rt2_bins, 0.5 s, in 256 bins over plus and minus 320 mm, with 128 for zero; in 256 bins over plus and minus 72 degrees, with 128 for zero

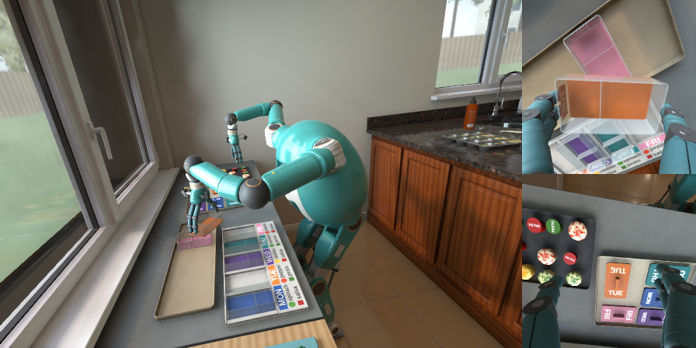R 248 -478 185, 0 0 -100, 0 100 0, 126, tips 0 -75 146, 12 74 147, -12 74 147. L 530 58 108, 0 -1 -100, -72 -70 1, 126, tips 0 79 143, 12 -71 145, -12 -71 145. Base. Camera 582 982 604, -29 -89 -34, -93 34 -9

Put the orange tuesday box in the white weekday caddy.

0 128 128 128 128 128 128 0 128 128 128 128 128 128 128 128 128 120 159 127 129 128 190 15 128 128 128 128 128 128 128 128 128 128 128 128
